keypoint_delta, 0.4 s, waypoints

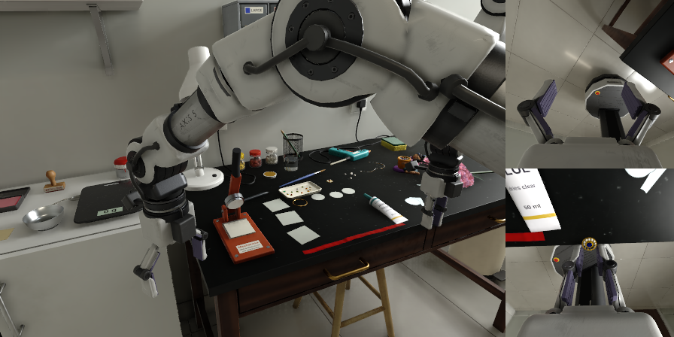R 449 456 689, 0 100 -1, 93 0 37, 20. L -144 373 422, 0 100 0, 60 0 80, 96. Camera 467, -1 39 92, 100 4 0

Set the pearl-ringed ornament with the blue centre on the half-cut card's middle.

R499500501505501502496501499 L500500500501499500501499500
